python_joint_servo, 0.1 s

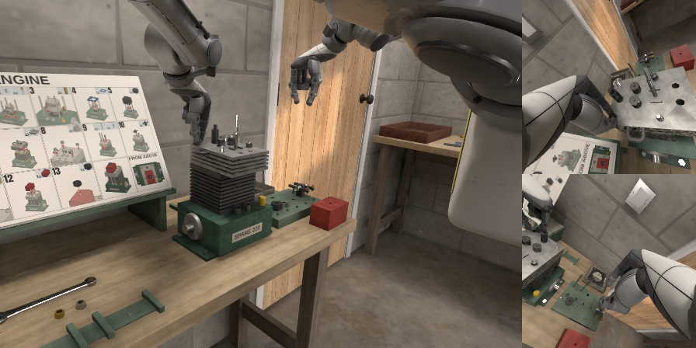R joints 97 82 -93 135 62 -65 83, 592 -247 352, 0 0 -100, 100 0 0, 12, tips 15 31 134, 17 70 135, 7 47 80, -11 43 71. L joints 101 45 -104 98 96 -28 14, 698 17 256, 0 0 -100, -52 86 0, 0, tips 17 -39 134, 17 -62 135, 7 -47 70, -11 -45 61. Torso joints 691. Base. Camera 43 512 422, 64 -71 -29, -73 -68 6
right.servo_j([1.693, 1.427, -1.616, 2.349, 1.081, -1.137, 1.456])
right.gripper.move(0.012)
right.move_thumb(0.015, 0.031, 0.134)
right.move_index(0.017, 0.070, 0.135)
right.move_middle(0.007, 0.047, 0.080)
right.move_ring(-0.011, 0.043, 0.071)
left.servo_j([1.764, 0.790, -1.807, 1.710, 1.679, -0.490, 0.238])
left.gripper.move(0.000)
left.move_thumb(0.017, -0.039, 0.134)
left.move_index(0.017, -0.062, 0.135)
left.move_middle(0.007, -0.047, 0.070)
left.move_ring(-0.011, -0.045, 0.061)
torso.move(0.691)
base.move(0.000, 0.000, 0.000)

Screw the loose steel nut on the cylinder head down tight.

right.servo_j([1.695, 1.426, -1.615, 2.348, 1.083, -1.138, 1.455])
right.move_thumb(0.015, 0.030, 0.134)
left.servo_j([1.761, 0.802, -1.847, 1.790, 1.278, -0.535, 0.814])
left.move_thumb(0.017, -0.040, 0.134)
left.move_middle(0.007, -0.047, 0.069)
